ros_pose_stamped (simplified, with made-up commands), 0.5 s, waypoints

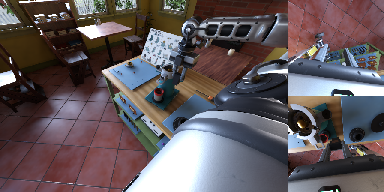R 306 -469 1028, 0 0 -100, -100 -6 0, 33. L 359 240 1003, 0 0 -100, 87 -50 -1, 52. Base. Head -42 47. Camera 99 -53 1342, 51 -46 -73, -67 -74 0
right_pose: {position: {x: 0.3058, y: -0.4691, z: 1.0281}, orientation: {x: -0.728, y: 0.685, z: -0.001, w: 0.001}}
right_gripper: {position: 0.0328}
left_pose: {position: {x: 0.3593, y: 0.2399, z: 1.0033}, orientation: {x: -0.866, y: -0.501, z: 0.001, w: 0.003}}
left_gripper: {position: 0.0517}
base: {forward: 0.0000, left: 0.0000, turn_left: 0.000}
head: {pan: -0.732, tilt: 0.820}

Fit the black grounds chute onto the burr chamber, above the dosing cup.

right_pose: {position: {x: 0.3882, y: -0.4487, z: 1.0260}, orientation: {x: -0.758, y: 0.652, z: 0.002, w: 0.002}}
right_gripper: {position: 0.0234}
left_pose: {position: {x: 0.3594, y: 0.2400, z: 1.0031}, orientation: {x: -0.866, y: -0.501, z: 0.001, w: 0.003}}
base: {forward: 0.0002, left: 0.0000, turn_left: 0.000}
